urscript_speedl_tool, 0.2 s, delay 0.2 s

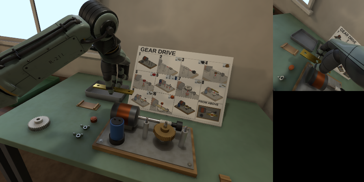R -69 256 495, 1 100 0, 26 0 97, 23, tips 20 35 148, 31 77 150, 8 77 150, -13 52 68. Camera 410, 3 47 88, 100 -7 0

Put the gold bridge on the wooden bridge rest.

speedl(in_tool([0.219, 0.081, 0.006, 0.00, 0.00, 0.00]), a=5)
rq_move(237)
set_thumb([0.000, 0.000, 0.000])
set_index([0.000, 0.000, 0.000])
set_middle([0.000, 0.000, 0.000])
set_ring([0.000, 0.000, 0.000])
